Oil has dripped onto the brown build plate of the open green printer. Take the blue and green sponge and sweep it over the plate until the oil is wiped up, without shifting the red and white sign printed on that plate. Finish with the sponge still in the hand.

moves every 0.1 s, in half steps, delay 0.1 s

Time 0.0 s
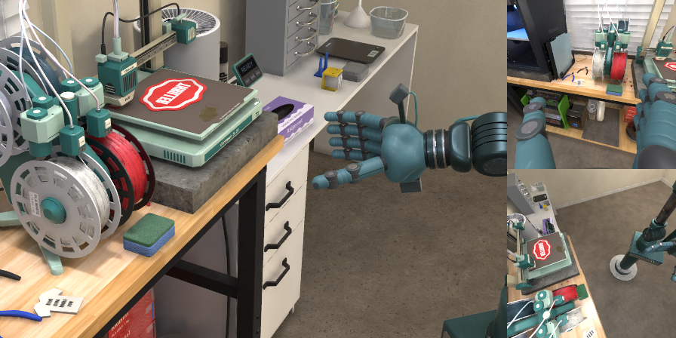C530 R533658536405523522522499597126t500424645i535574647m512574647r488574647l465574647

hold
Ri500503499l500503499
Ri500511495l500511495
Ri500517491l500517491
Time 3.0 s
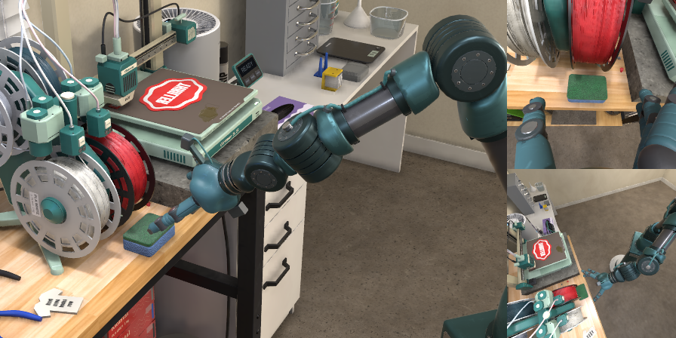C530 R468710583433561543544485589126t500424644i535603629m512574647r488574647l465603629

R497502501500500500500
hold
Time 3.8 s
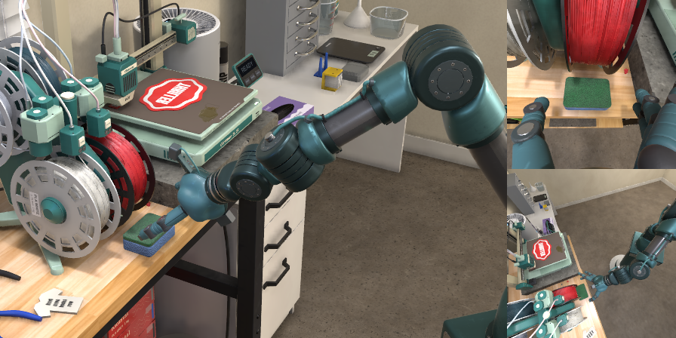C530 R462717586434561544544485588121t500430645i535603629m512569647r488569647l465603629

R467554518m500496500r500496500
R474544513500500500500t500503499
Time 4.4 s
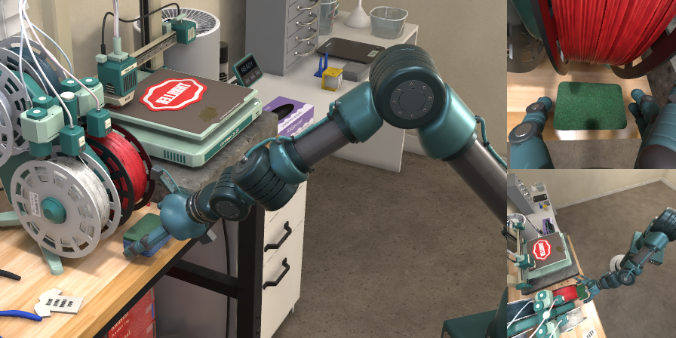C530 R454730590434561544544485588107t500435646i535601631m512561648r488561648l465601631

Rt500512501i500495504m500492501r500492501l500495504
Rt500497498i500502499m500502499r500502499l500502499
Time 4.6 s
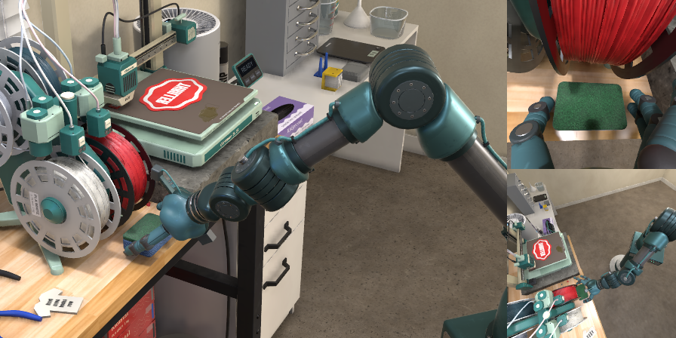C530 R454730590434561544544485588105t500437646i535601630m512561648r488561648l465601630

Rt500498498m500500499r500500499
Rt500499498m500499498r500499498
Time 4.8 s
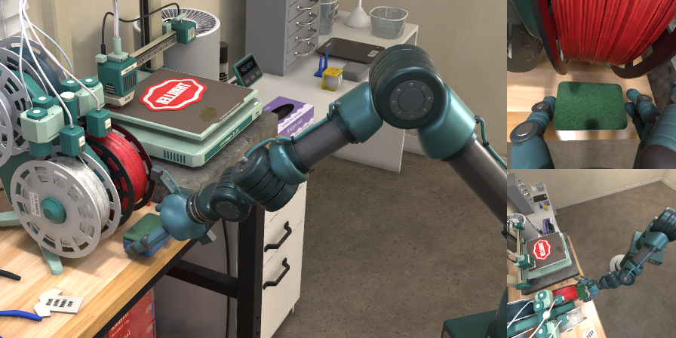C530 R454730590434561544544485588103t500438646i535602630m512559647r488559647l465602630

Rt500505499m500493499r500493499
Rt500510500m500490500r500490500
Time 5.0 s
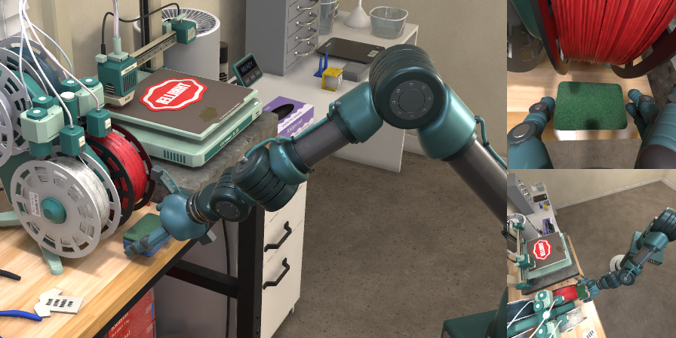C530 R454730590434561544544485588101t500438645i535603629m512557647r488557647l465603629

Rt500512499m500490500r500490500
Rm500489500r500489500
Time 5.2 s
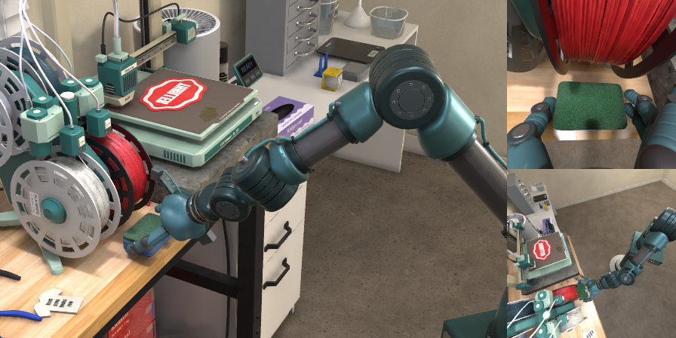C530 R454730590434561544544485588091t500443645i535603629m512552647r488552647l465603629

Rt500508500m500488500r500488500
Rt500507500m500489500r500488500
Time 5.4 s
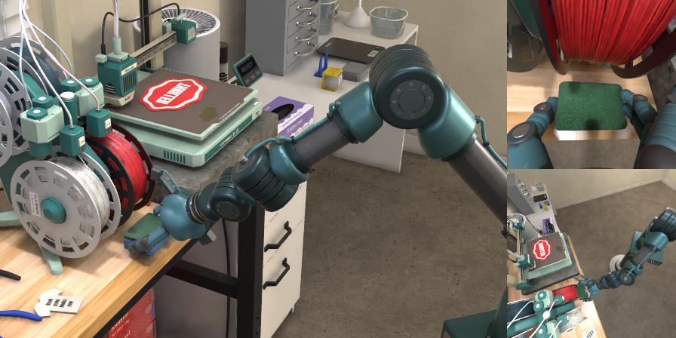C530 R454730590434561544544485588080t500447644i535603629m512543647r488548646l465603629

Rt500509500m500495500r500488500
Rt500510500m500496500r500501500
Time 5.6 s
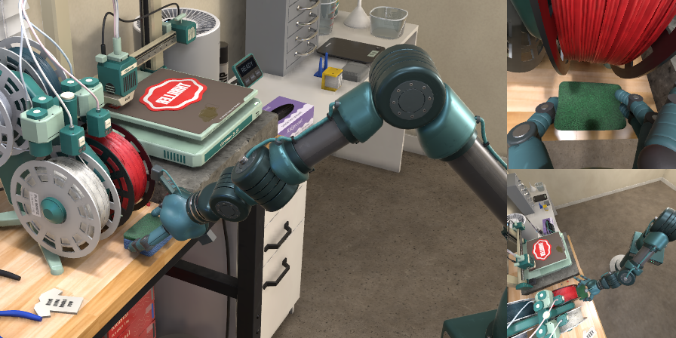C530 R454730590434561544544485588076t500448644i535603629m512539647r488545647l465603629

Rt500501500m500499500r500499500
Rt500503500i500499501m500496500r500496500l500499501
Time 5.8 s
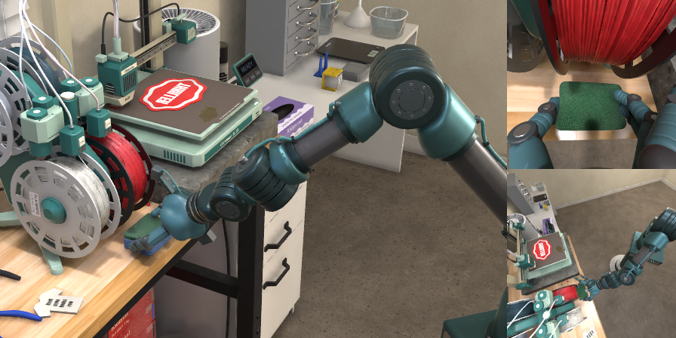C530 R454730590434561544544485588073t500451644i535603629m512538647r488546647l465603629

Rt500504500i500495504m500496500r500492500l500495504
Ri500493506m500496500l500493506
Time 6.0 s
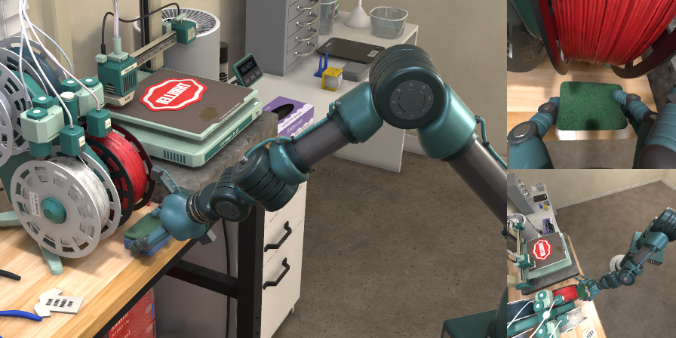C530 R454730590434561544544485588074t500450644i535602630m512536647r488547647l465602630

R509492496t500505500i500493505m500496500r500492500l500493505
R525482489t500505500i500494505l500494505
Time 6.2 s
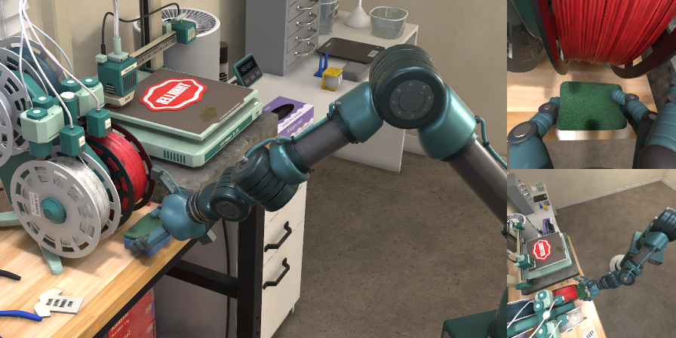C530 R455730590434561544544485588071t500450644i535598633m512534647r488546647l465598633

R538464485t500505500i500495504m500497499r500492499l500495504
R548446488t500506500i500494504l500494504
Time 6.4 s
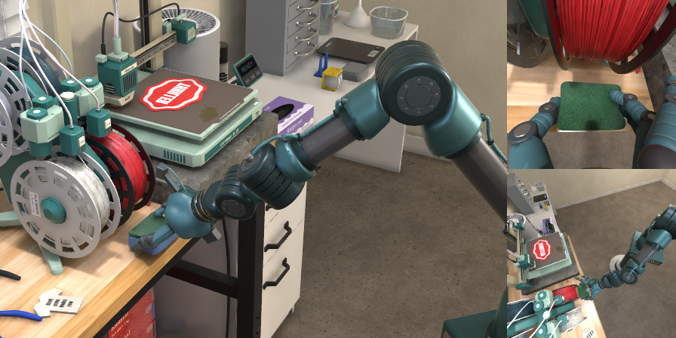C530 R458727588434561543544485588069t500451644i535595636m512532647r488545647l465595636

R547428501i500499501l500499501
R540416518m500499500r500493500
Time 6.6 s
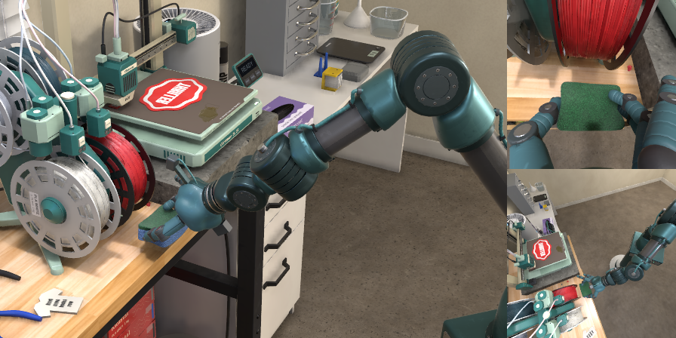C530 R463720587434561544544485588067t500451644i535591639m512531646r488543646l465591639

R531414534i500499500l500499500
R530414544t500505500i500500499l500500499
